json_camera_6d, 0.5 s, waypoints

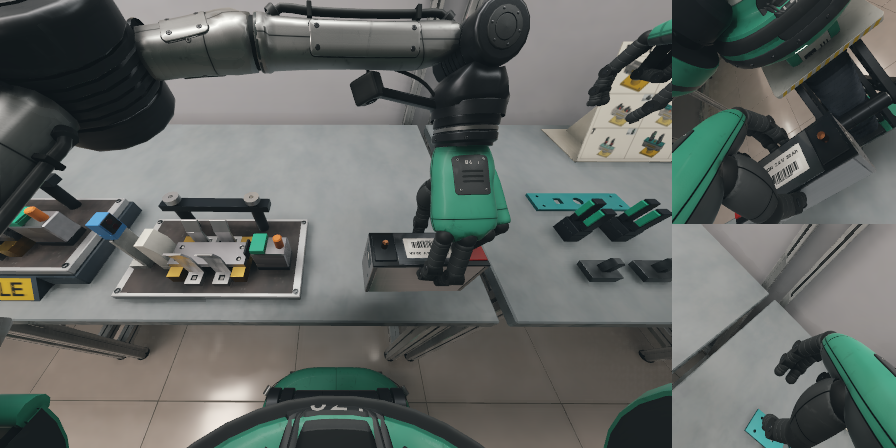R 439 -185 348, 1 62 78, -18 -77 61, 42, tips 15 18 124, 24 76 126, 6 75 125, -10 40 66, -22 39 59. L 119 36 302, 1 61 79, -2 -79 61, 46, tips 15 -17 124, 24 -78 125, 7 -78 125, -10 -43 56, -22 -42 51. Base. Head 0 45. Camera 434, 0 -61 -79
{"right": {"position": [0.439, -0.185, 0.348], "rotation": [-0.984, 0.143, -0.102, -0.176, -0.772, 0.611], "gripper": 0.042, "thumb": [0.015, 0.018, 0.124], "index": [0.024, 0.076, 0.126], "middle": [0.006, 0.075, 0.125], "ring": [-0.010, 0.040, 0.066], "little": [-0.022, 0.039, 0.059]}, "left": {"position": [0.119, 0.036, 0.302], "rotation": [-1.000, 0.022, -0.005, -0.020, -0.794, 0.608], "gripper": 0.046, "thumb": [0.015, -0.017, 0.124], "index": [0.024, -0.078, 0.125], "middle": [0.007, -0.078, 0.125], "ring": [-0.010, -0.043, 0.056], "little": [-0.022, -0.042, 0.051]}, "base": [0.000, 0.000, 0.000], "head": [0.001, 0.780]}

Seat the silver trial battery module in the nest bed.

{"right": {"position": [0.439, -0.185, 0.347], "rotation": [-0.984, 0.144, -0.101, -0.176, -0.773, 0.610], "gripper": 0.042, "thumb": [0.015, 0.018, 0.124], "index": [0.024, 0.076, 0.126], "middle": [0.006, 0.076, 0.125], "ring": [-0.010, 0.040, 0.066], "little": [-0.021, 0.039, 0.059]}, "left": {"position": [0.119, 0.032, 0.296], "rotation": [-1.000, 0.024, -0.018, -0.030, -0.794, 0.607], "gripper": 0.031, "thumb": [0.019, -0.059, 0.110], "index": [0.022, -0.055, 0.120], "middle": [0.006, -0.056, 0.118], "ring": [-0.010, -0.043, 0.056], "little": [-0.021, -0.040, 0.052]}, "base": [0.000, 0.000, -0.001], "head": [0.010, 0.775]}
